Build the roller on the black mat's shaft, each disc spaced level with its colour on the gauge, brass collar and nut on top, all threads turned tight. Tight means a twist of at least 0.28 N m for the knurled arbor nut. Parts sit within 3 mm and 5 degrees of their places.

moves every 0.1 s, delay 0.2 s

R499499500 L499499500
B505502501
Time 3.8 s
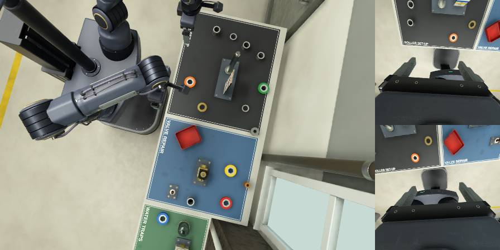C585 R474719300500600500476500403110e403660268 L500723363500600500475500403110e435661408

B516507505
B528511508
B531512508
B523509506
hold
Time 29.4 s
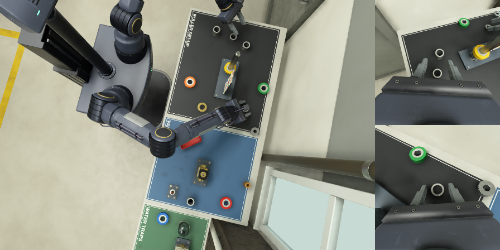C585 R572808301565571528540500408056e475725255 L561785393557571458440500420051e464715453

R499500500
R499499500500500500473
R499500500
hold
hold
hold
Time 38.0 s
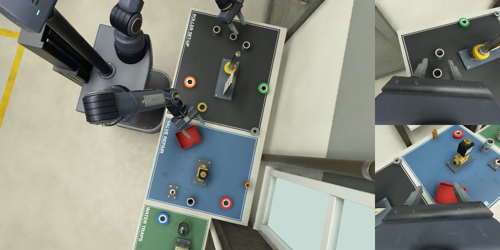C585 R506782267548571449427501432079e433679279 L561785393557571458440500420051e464715453

R477503446499514500500
R478505447500514500500
R478506446500513500500
R477507446500513500500
R477509448500513500500
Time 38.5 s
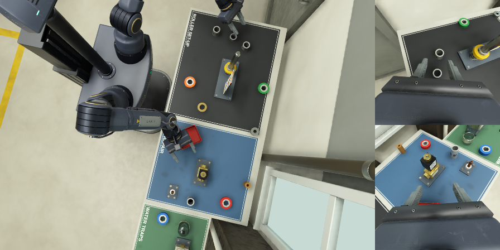C585 R495784237533571438411501454079e428680271 L561785393557571458440500420051e464715453

R477509448500514500500
R478509448500514500500
R478509448500513500500
R477510448499513500500
R477509448499514500500
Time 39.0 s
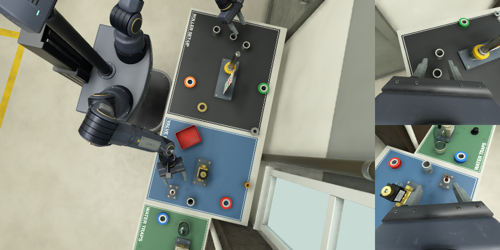C585 R484788211518571432403501475079e431682265 L561785393557571458440500420051e464715453

R478509449500513500500
R478510449500513500500
R478513449500512500500
R483516457500510500500
R488518467500507500500
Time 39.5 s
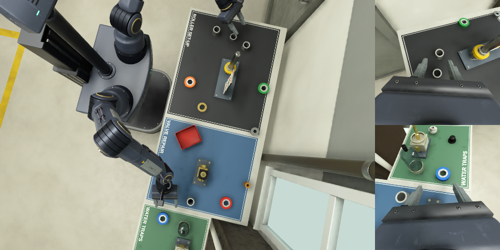C585 R472795180499571429400500502079e440689257 L561785393557571458440500420051e464715453

R494516479
R496512486500502500500
R498506493
R499502498
R499500500
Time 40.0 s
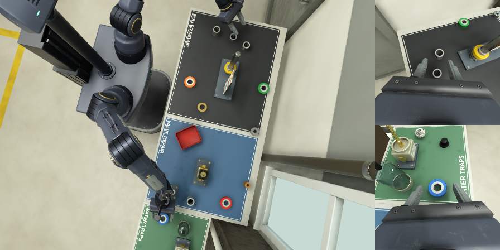C585 R467803166492571430401500512079e448699249 L561785393557571458440500420051e464715453

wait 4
R500500501
hold
R499500501
hold
hold
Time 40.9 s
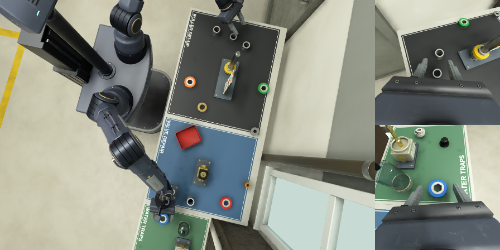C585 R467804166492571430401500512079e448700248 L561785393557571458440500420051e464715453

R499499500500498500500
R499499500500495500500
R499499499499491500500
R499499499499489500500
R499501499500489500500
R499504497500491499500
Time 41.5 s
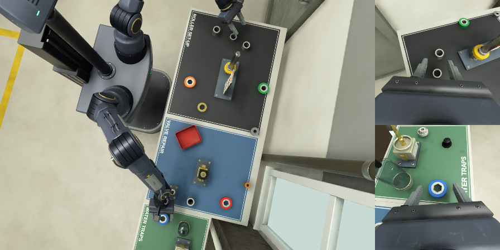C585 R467803166497570429400500504079e448699249 L561785393557571458440500420051e464715453

R499510495500494499500
R500513493
R501512495
R500509498500500500473
R499504499
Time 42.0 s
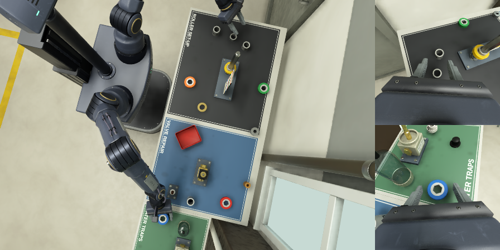C585 R467807164507570429400501491079e445701244 L561785393557571458440500420051e464715453

R499501499
hold
hold
hold
hold
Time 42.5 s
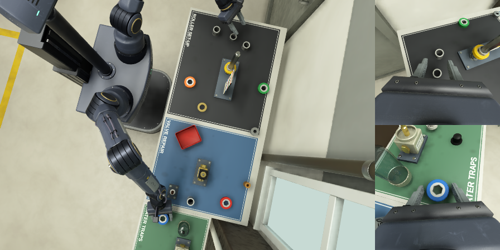C585 R467810163507570429400500491065e446703242 L561785393557571458440500420051e464715453

hold
hold
R499493505500498500500e500494506 L492500503
R499484510500496501500e493487511 L482501507
R500472519500493501500e481476517 L468503513
R501464527500490500500e472469522 L457505517499500500505
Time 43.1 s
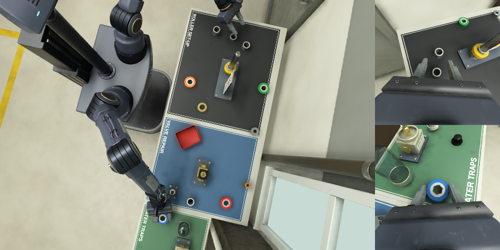C585 R468808164508570429401500489057e445702243 L559785393557571458440501420051e463714453

R504461534500488500500e469468527 L452506519
R510463539500487500500e468471529 L452509519
R516470543501487500500e470477527 L463514512
R519476544501488500500e472483522 L478518504
R523479546500487500500e473487518 L492518499
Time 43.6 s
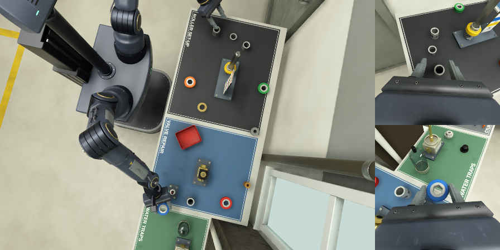C585 R470791179521570432404500471057e430686256 L538789402557570458440500420056e442712459

R523482546500488500500 L501514497
R524484546500488500500 L503508497
R524484547500488500500 L501503498
R524483548500488500500
R524482547500488500500
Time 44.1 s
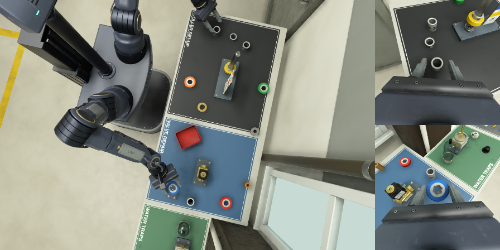C585 R483779207537571440415499447057e416679264 L533797402557570457440500420056e443714460

R524483547500488500500
R524483548501487499500
R523483547501488499500
R523483547500488500500
R524483548500488500500
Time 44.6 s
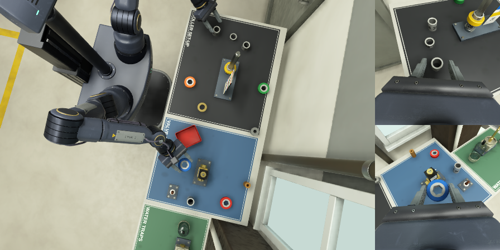C585 R496770233550571450429500429057e407679265 L533797402557570457440500420056e443713460

R524483547500488500500
R524482548500487500500
R523482547500487500500
R523482549501488500500
R523483548501488499500
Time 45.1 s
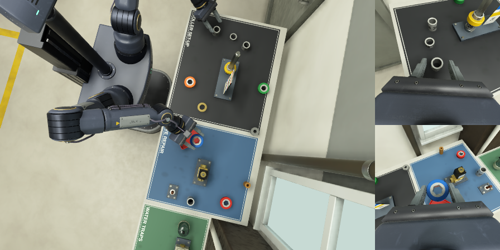C585 R510761259560571463448499415057e409678267 L533797402557571457440500420056e443713460

R522483547500488499500
R522483547500488500500
R522483547500488500500
R523482548500487500500
R522482547500488499500
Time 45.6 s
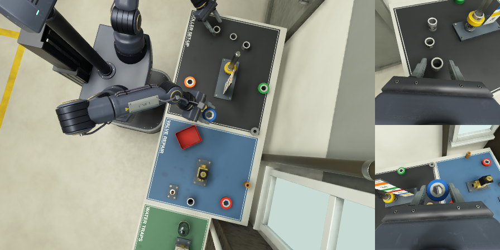C585 R522752286566571477468499405057e416677272 L533797402557571457440500420056e443713460

R522483548501488499500
R522482549501487500500
R522483548500487500500
R521487547500489499500
R522491549500490499500
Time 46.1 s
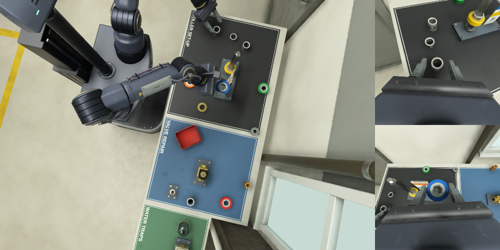C585 R534743311570571492489500401057e427678279 L533797402557570457440500420056e443713460

R522498550500491500500
R521504548500492500500
R518508541501494499500
R514509533501496499500
R509507523
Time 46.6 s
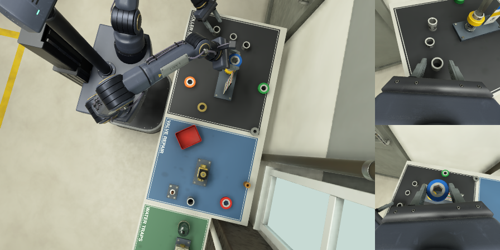C585 R547741340570572505508499400057e443682291 L533797402557571457440500420056e443713460

R505505513
R502503506
R500500502500499499500
hold
hold
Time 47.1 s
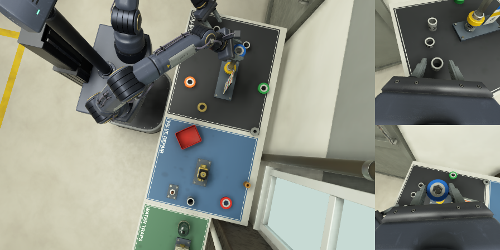C585 R551745349570571507510500401057e449686298 L533797402557570457440500420056e443713460

hold
hold
hold
R498499499
R498499498
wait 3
R499505500 L499499500501500500500
R500511500501501499500
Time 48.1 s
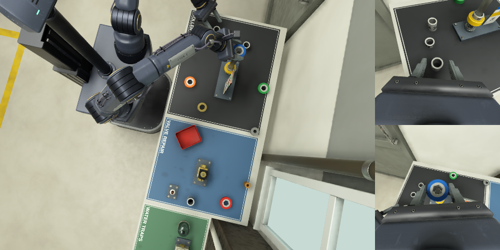C585 R551745349570571508511500401057e449686298 L533797402557570457440500420056e443713460

R500516499 L499499499
R499519499
R498526499
R498533499
R498541499
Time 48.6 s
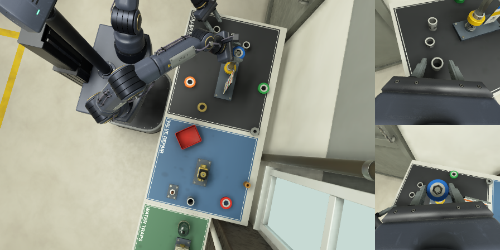C585 R552752349571570508510500401057e450687300 L533797402557571458440500420056e443712459

R499545499
R498547499
R498547500 L499500499
R499540500 L500504498
R498533499 L502510496
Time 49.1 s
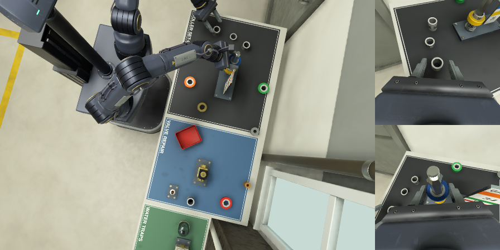C585 R552775349571570508510500401057e454691309 L533797402557571458440500420056e443712459

R498521499 L504515496
R498514499 L504516495
R498507499 L502512496
R499503500500500500515 L500508498500499500473
L499504499
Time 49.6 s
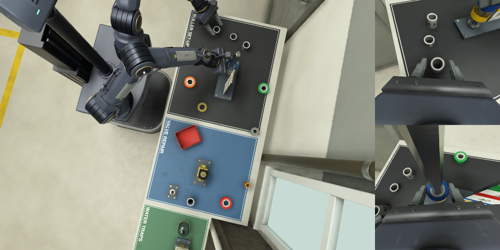C585 R552791349571570508510501401057e456697322 L535803400556571458440500420056e450713458

L500501499501500500500
hold
R499499499
hold
hold
